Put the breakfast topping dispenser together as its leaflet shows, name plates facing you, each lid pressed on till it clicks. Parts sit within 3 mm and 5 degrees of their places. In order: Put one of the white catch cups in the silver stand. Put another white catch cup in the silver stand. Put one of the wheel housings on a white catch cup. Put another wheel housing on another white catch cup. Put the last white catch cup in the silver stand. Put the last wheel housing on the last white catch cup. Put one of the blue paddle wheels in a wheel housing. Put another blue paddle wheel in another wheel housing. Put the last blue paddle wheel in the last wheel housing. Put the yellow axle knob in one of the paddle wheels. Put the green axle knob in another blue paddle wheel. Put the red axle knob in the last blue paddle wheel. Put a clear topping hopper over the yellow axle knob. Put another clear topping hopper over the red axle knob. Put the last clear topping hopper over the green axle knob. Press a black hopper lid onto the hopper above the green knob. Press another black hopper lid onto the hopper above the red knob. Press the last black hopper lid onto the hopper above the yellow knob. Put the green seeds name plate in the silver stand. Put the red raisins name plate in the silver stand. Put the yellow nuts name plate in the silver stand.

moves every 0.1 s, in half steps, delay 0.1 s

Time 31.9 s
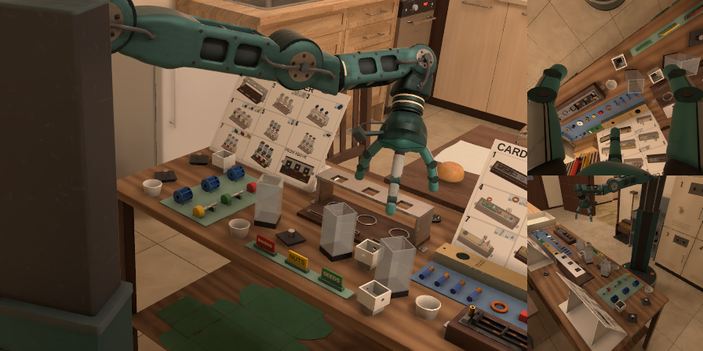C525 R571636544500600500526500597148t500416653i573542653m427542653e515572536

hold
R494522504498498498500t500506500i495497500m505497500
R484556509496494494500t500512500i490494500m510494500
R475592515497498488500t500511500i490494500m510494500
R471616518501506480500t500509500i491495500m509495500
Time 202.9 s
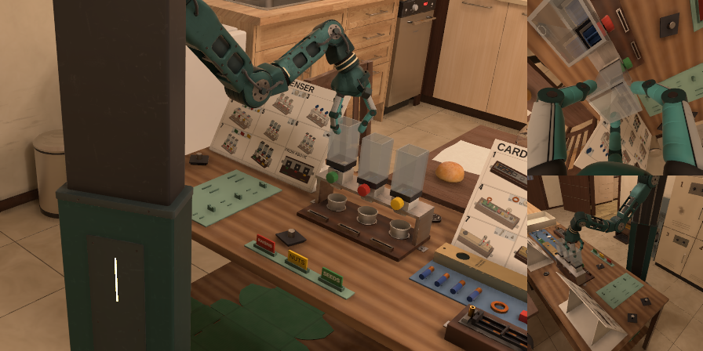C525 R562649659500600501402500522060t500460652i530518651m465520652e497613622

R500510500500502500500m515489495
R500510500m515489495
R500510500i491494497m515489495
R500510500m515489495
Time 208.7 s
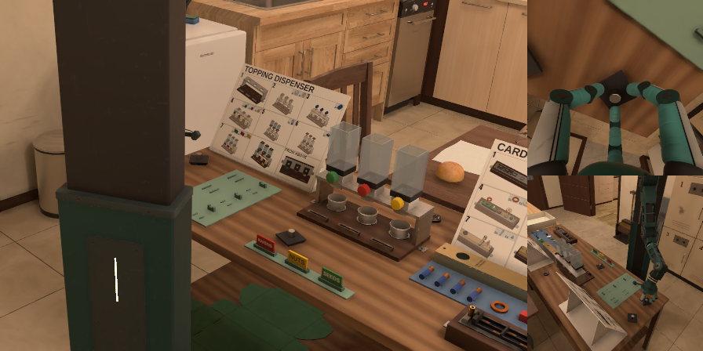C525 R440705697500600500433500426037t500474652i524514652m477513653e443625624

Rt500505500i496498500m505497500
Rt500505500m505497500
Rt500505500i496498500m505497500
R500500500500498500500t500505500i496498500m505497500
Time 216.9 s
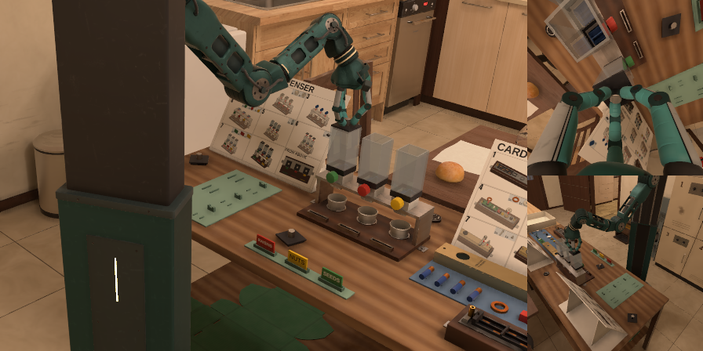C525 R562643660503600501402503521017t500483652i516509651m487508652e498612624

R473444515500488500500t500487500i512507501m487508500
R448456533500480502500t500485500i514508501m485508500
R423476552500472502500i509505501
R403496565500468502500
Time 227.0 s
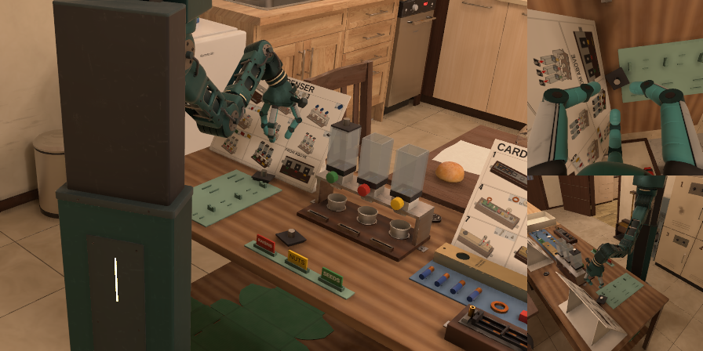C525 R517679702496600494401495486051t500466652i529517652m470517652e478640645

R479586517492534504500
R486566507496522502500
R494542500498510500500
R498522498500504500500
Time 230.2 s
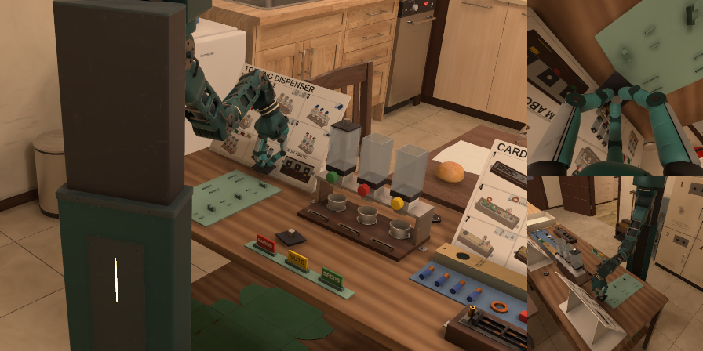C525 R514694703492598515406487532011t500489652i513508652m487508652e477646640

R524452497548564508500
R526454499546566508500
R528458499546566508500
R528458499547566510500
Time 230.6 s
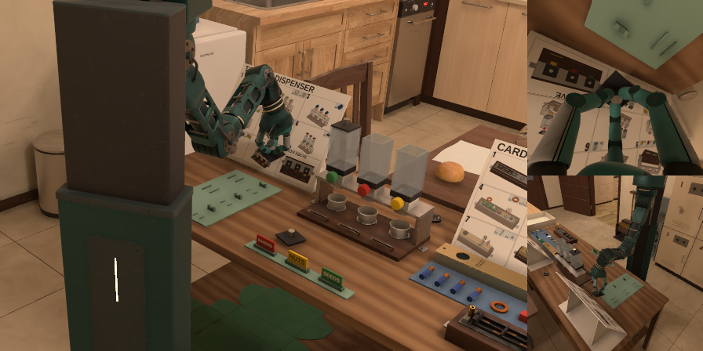C525 R519684704504587550430466563011t500489652i513508652m487508652e477653631

R530458498545568512500
R532458498543568512500
R534458496543568512500
R534458494543568514500
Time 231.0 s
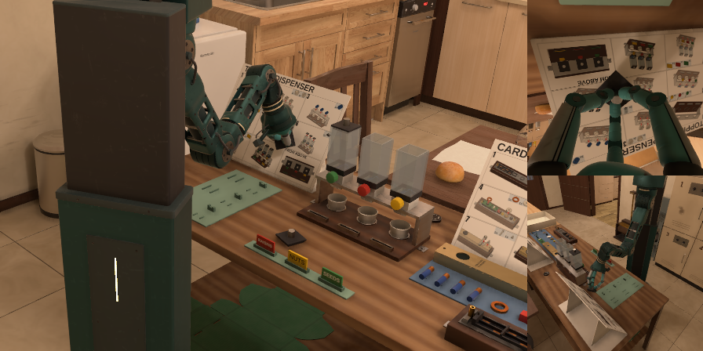C525 R527675704527568568469440573011t500489652i513508652m487508652e477656627

R534458494543568514500
R536458494541568516500
R538460492541568516500
R540458490541568518500
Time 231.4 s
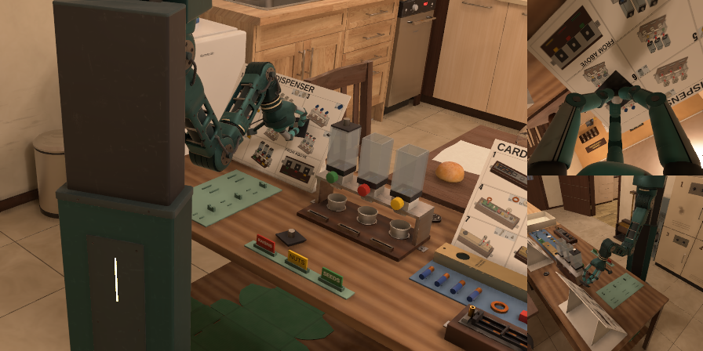C525 R535666702555552566510418557011t500489652i513508652m487508652e477656626

R539456488539568520500
R541454486539570520500
R541456484539570520500
R541456482539568522500
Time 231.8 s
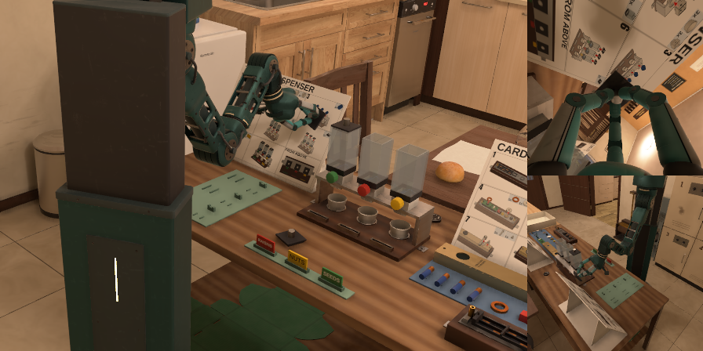C525 R544656699577545546541411518011t500489652i513508652m487508652e480653629

R543456478539568526500
R545454476537568526500
R547454472538568528500
R546454468538566528500
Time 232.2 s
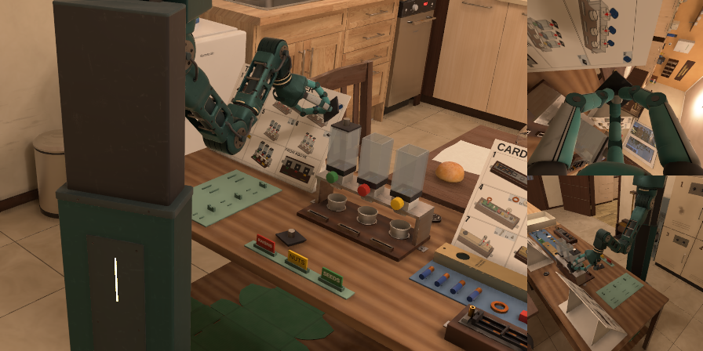C525 R553647693584551519555422470011t500489652i513508652m487508652e486646635

R546454462536566530500
R548454455536566532500
R550452451536566534500
R549456445536566534500
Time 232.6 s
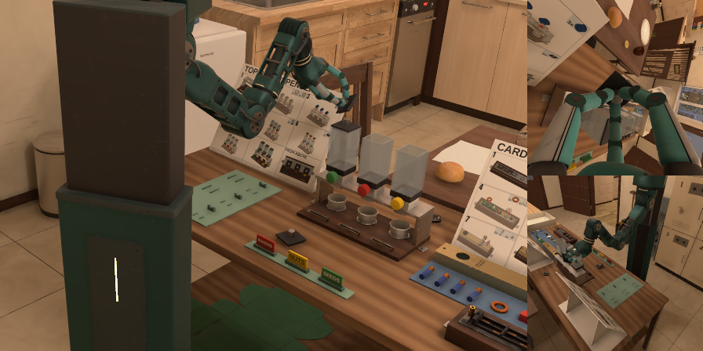C525 R563638684573568496545447428011t500489652i513508652m487508652e498636637

R549456437536566534500
R548460429534564536500
R548462423534562538500t500514492i481490488m521489486
R546470416534562540500
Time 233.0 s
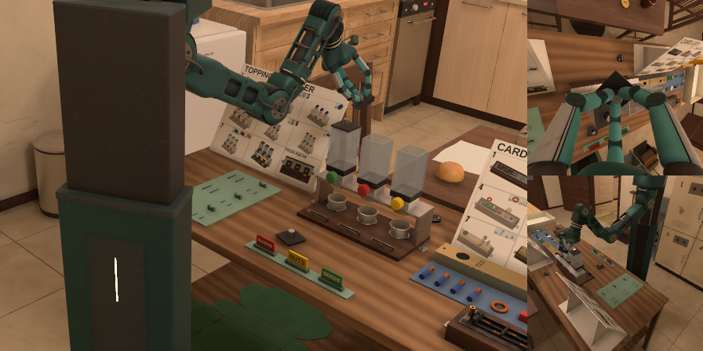C525 R572630669548587486514477404011t500489652i513508652m487508652e512625632

R543478408534562540500
R537494404530560540500i481490488m520489487
R531512406528556541500
R522536425522548537500
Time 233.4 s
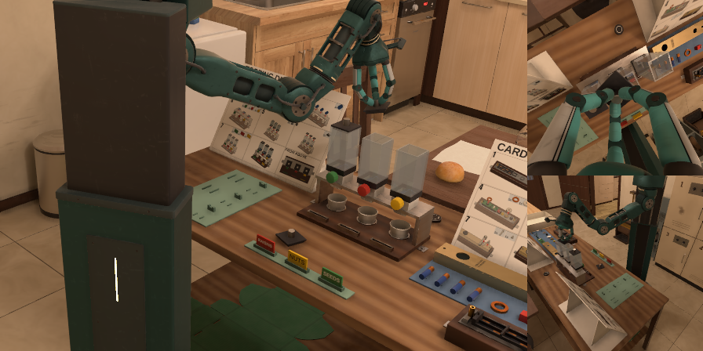C525 R579629650515599494475498403011t500489652i513508652m487508652e525620618

R515552449516538529500
R507556478509524518500
R502546494
R498524502500502500500
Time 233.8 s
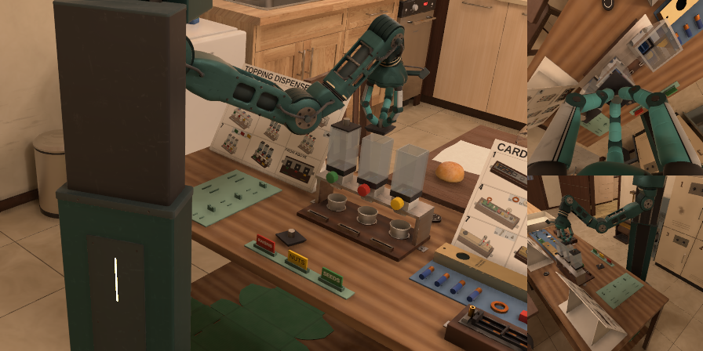C525 R581639643500600500457500410011t500489652i513508652m487508652e525624610

R498508500
hold
Rm521490487
Rt500513493m521490487
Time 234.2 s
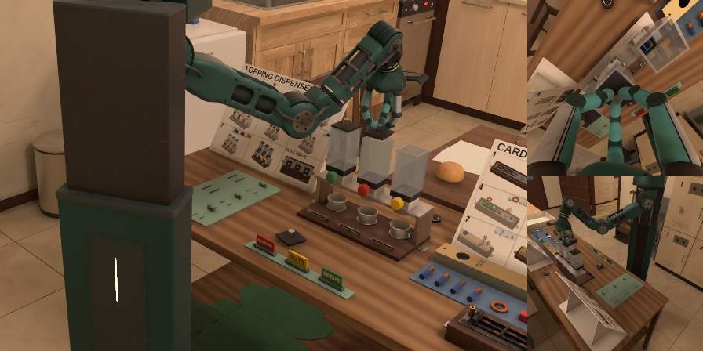C525 R581640643501600500457500410011t500489652i513508652m487508652e525625610

R500502500500504502500m521490487
R500504500500508504500m521490487
R500506500m521490487
R500508500500502502500m521490487
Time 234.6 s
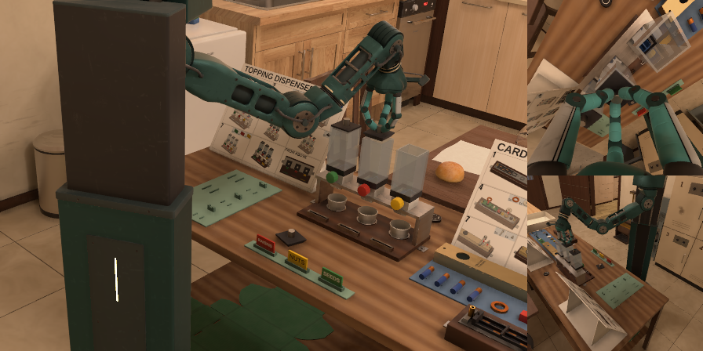C525 R581641643499600500454500411011t500489652i513508652m487508652e525625610

R500510500m521490487
R500512500m521490487
R500512500m521490487
R498510500m521490487
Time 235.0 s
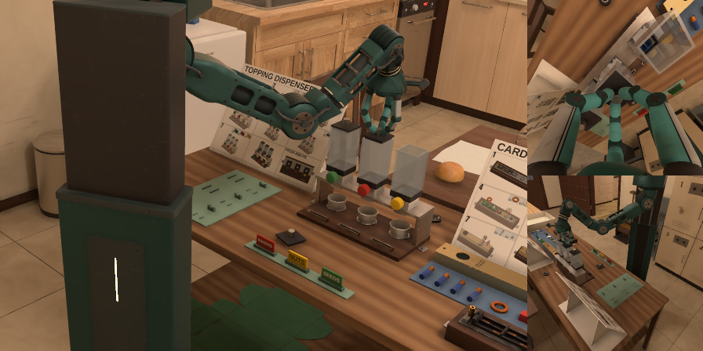C525 R581644643498600500454499411011t500489652i513508652m487508652e524626610

R500508500m521490487
R500512500i481490489m521490487
R500516500i481490489m521490487
R500520500i481490489m521490487
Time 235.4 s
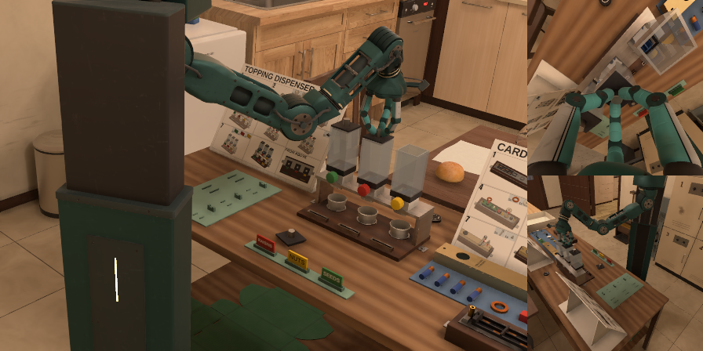C525 R581644643499600501454500411011t500489652i513507651m487508652e524626610

R500524500i481490489m521490487
R500528500i481490489m521490487
R500532500t500514492m519489488
R500536500
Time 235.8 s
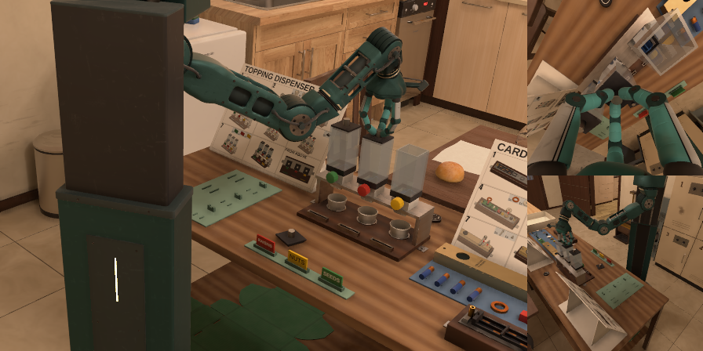C525 R581644643500600501454501411011t500489651i513507651m487508651e524627610

R504504502500500500500
hold
hold
hold
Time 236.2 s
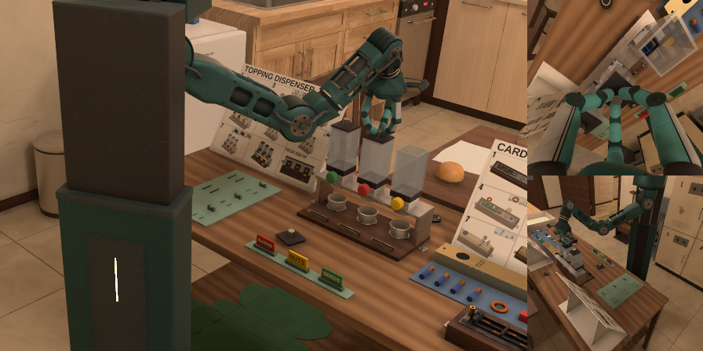C525 R581644643500600501454501411011t500489651i513507651m486508651e524627610

R500506500
hold
Rt500511495i485492492m515491492
Rt500504499i495497498m505497498
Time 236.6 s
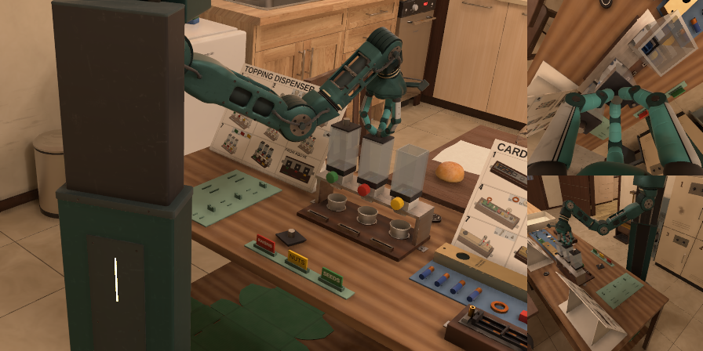C525 R581644643500600501454501411011t500489651i513507651m486508651e524627610

R500508500t500499500i501500500m499500500
R500506500
R502500500t500498500i501501500m499501500
R502478500t500497500i502501500m499501500
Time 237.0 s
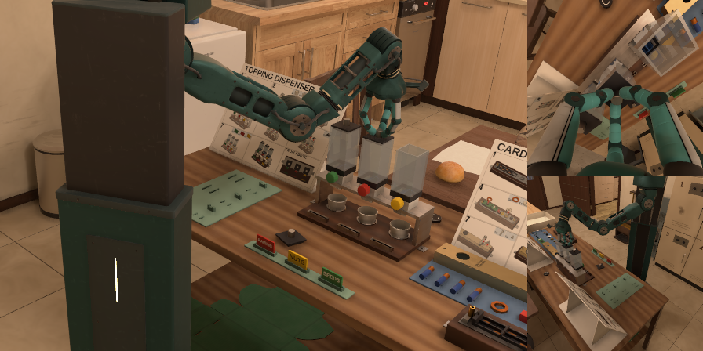C525 R581644643500600501454501411015t500487652i515508652m484509652e524627610

R498456498502500500500t500492500i505503500m495503500
R489448491506500496500t500486500i510506500m489506500
R475460479510500493500t500482500i514508500m485508500
R452486462512502493500t500486501i511506501m490506501
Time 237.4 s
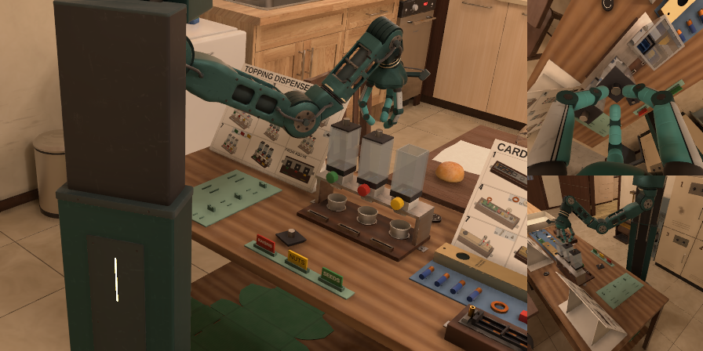C525 R579635642503600505454505411038t500474652i523513652m475514652e525625609

R433516449510502493500
R421544444508502496500
R417562446506500498500
R415574450
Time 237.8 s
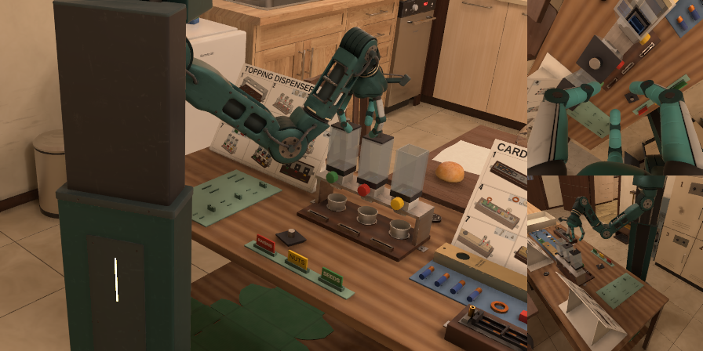C525 R564642631507599511453513413051t500466653i529517653m470517653e515642600

R418582454500502502500
R422588460
R424590466
R426592472496500504500
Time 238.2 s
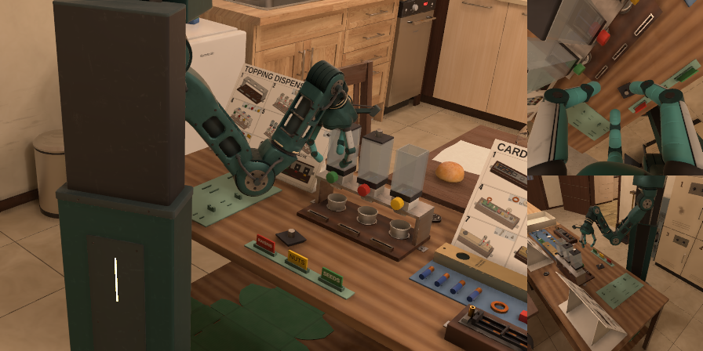C525 R547660623507599512452514413052t500466653i529517653m470517653e496658593

R429596476494500504500
R435600481492500504500
R441602487492502504500
R452602492490502507500
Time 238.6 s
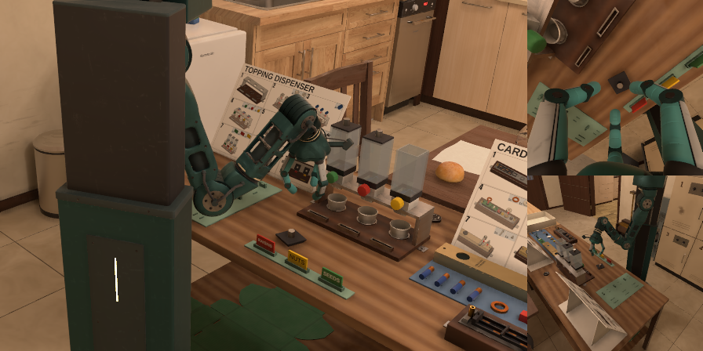C525 R534681619504600507452508413052t500466653i529517653m470517653e474668589

R464598496488500509500
R480576499490500507500
R492552500492500504500
R498526500
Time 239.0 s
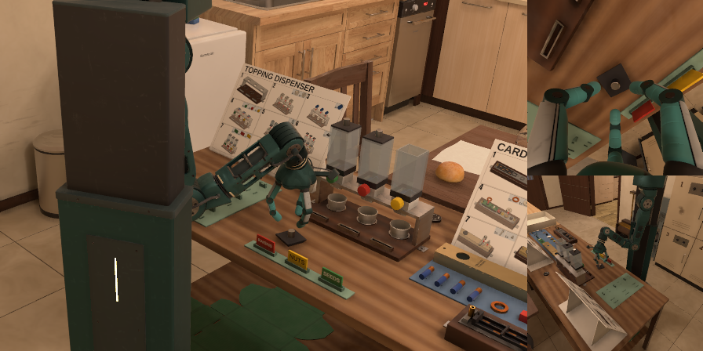C525 R528697618499600500451500413052t500466653i529517653m470517653e463670587

R500510500
hold
hold
R502514500502500498500t500503500i497498500m503498500
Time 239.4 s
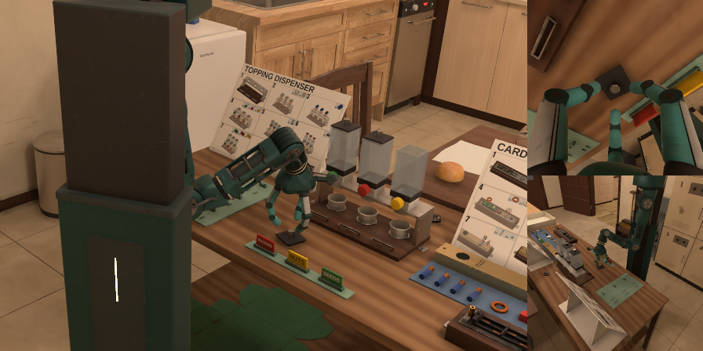C525 R528698618499600499451499413052t500466653i529517653m470517653e463670587

R504528500t500505500i495497500m505497500
R502532500t500505500
R500526500t500505500i495497500m505497500
R500516500t500505500i495497500m505497500
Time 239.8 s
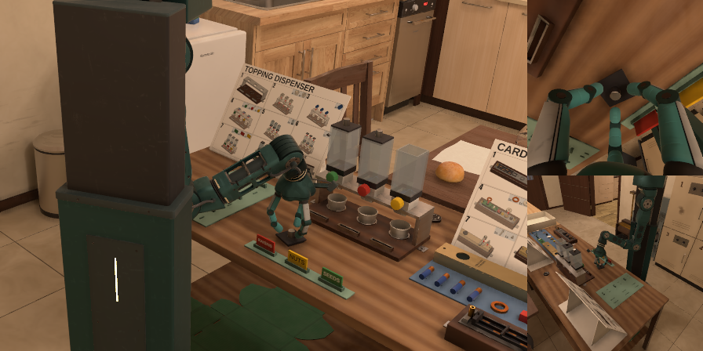C525 R529704618500600500451500413041t500472653i525514653m475514653e461670587

Rt500505500i495497500m505497500
Rt500505500i495497500m505497500
Rt500505500i495497500m505497500
Rt500505500i495497500m505497500
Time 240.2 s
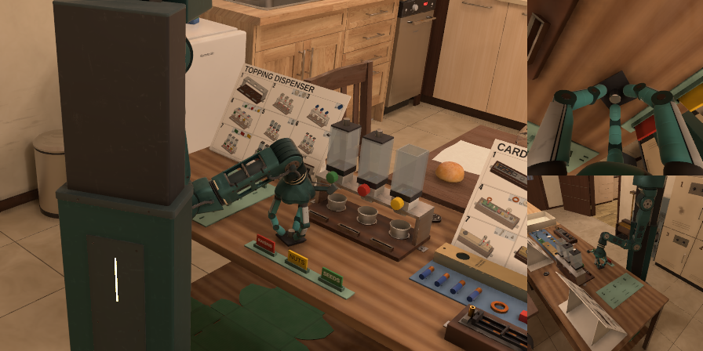C525 R529705618500600500451500413027t500478653i519511653m481511653e460670587

Rt500505500i495497500m505497500
Rt500505500i495497500m505497500
Rt500505500i495497500m505497500
Rt500505500i495497500m506497500
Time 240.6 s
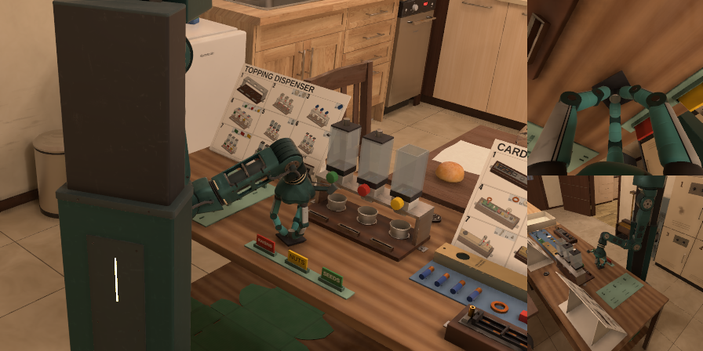C525 R529705618500600500451500413016t500484653i514508653m486508653e460670587

Rt500501500i498499499m502499499
Rt500506496i491495494m509495494
Rt500512493i483490489m517490489
Rt500517491i479488486m522488486
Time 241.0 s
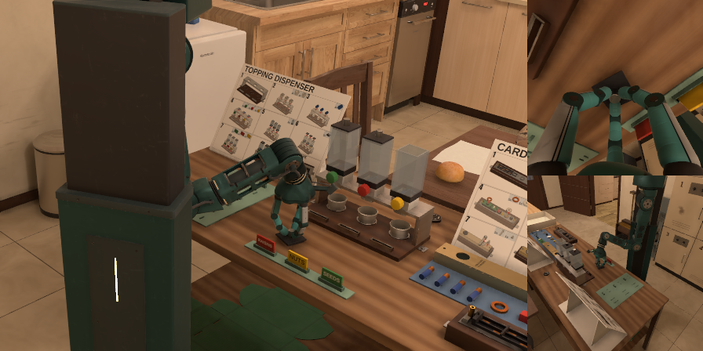C525 R529705618500600500451500413012t500485652i512507652m487507653e460670587

Rt500516492
Rm520488487
hold
R500494500
R502472498504500498500
R508442498508500496500
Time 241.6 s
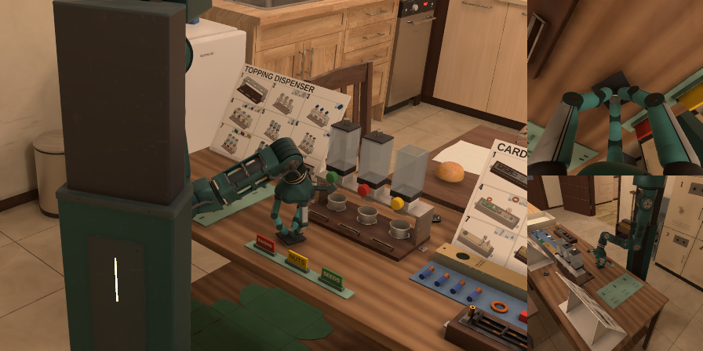C525 R529703618501600501451501413012t500486652i512507652m488507652e461670587

R524416495510498493500
R542398492510496493500
R556394489510494495500
R564396491508494496500
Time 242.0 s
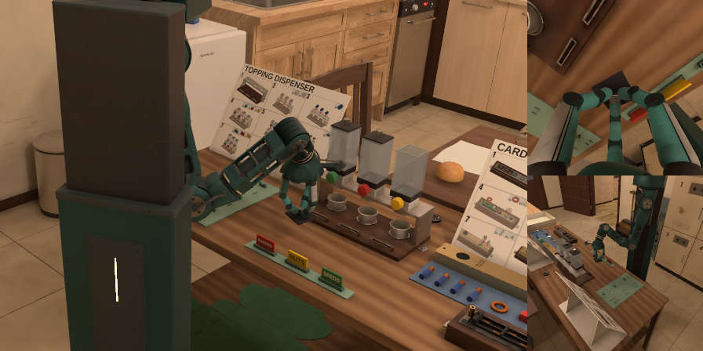C525 R536683616505599508454510412012t500486652i512507652m488507652e474668588

R570400492506496498500
R572402496504496498500
R576404498504494498500
R580406502504494498500
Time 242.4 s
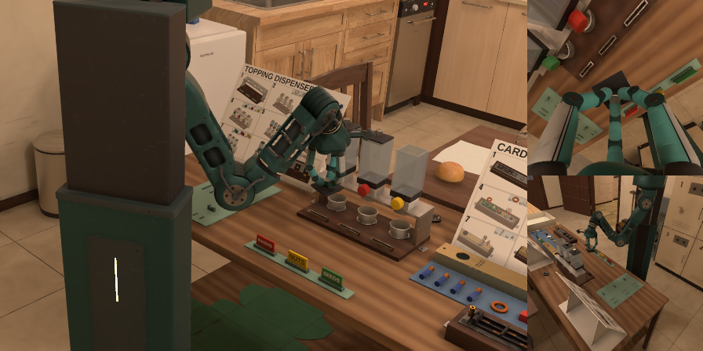C525 R552662615507599512457514411012t500486652i512507652m488507652e497658589

R584410506502494498500
R587414508500492498500
R591418511498490498500
R593422517498490498500
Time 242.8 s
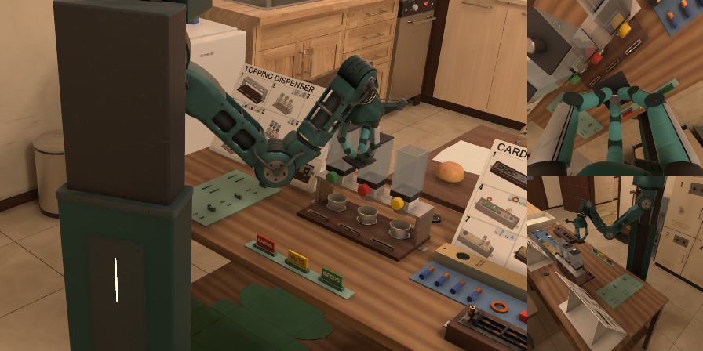C525 R570644617507599513463515408011t500486652i512507652m488507652e518641590

R597430523496488498500
R602440529494486500500
R596460533492484500500
R582484534488484503500
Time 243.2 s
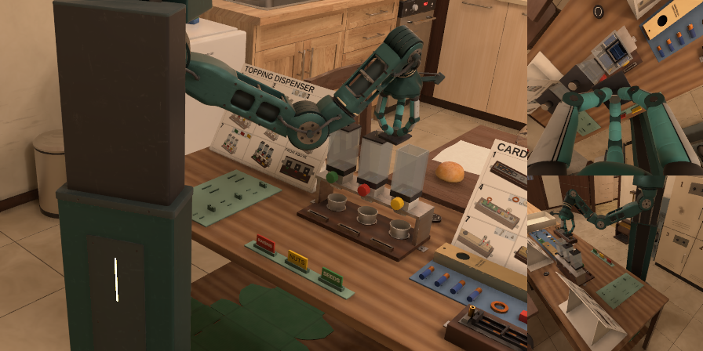C525 R590632622504599509472510405011t500486652i512507652m488507652e532618594

R557514527486486503500
R535536520486490503500
R517544511492494502500
R506538506
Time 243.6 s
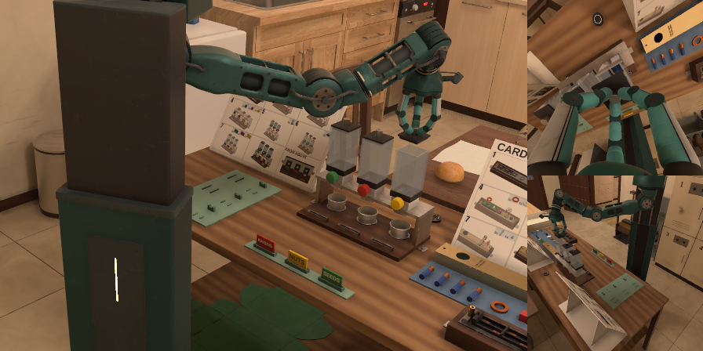C525 R599637626500600501479501402011t500486652i512507652m488507652e535606598

R502524500
R500510498500500498500
hold
R498500500
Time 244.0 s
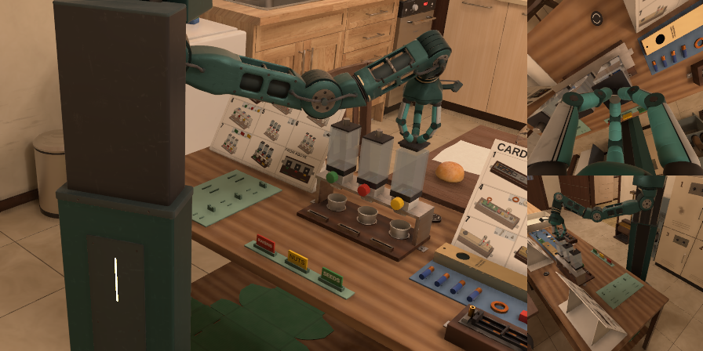C525 R599640626500600501480501402011t500486652i512507652m488507652e535608598

hold
R500504502
R500508502500500502500
R500510502
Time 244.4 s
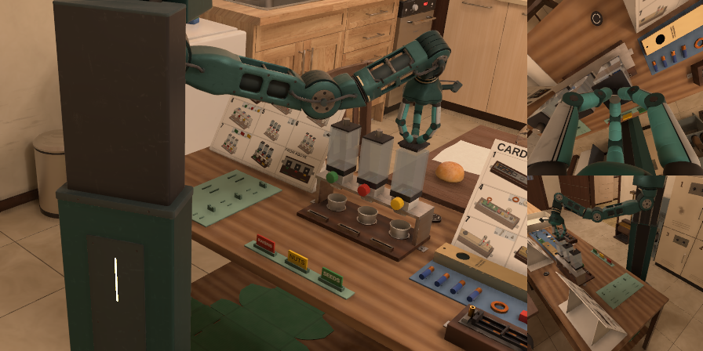C525 R599641626500600501480501402011t500486652i512507652m488507652e535608598

R500510500
R500510500
R500510500
R500510500
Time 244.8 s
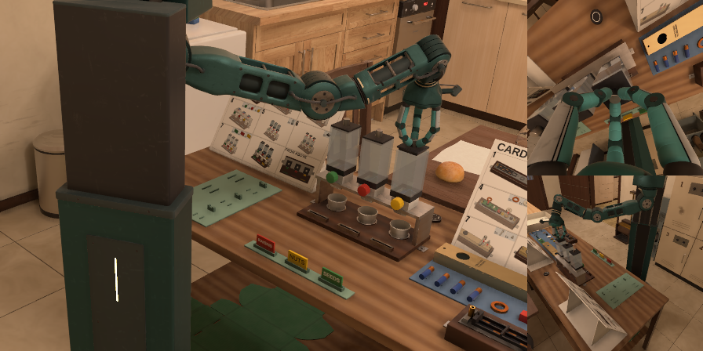C525 R599643626499600501480501402011t500486652i512507652m488507652e535609598

R500510500
R500510500
R500514500
R500518500
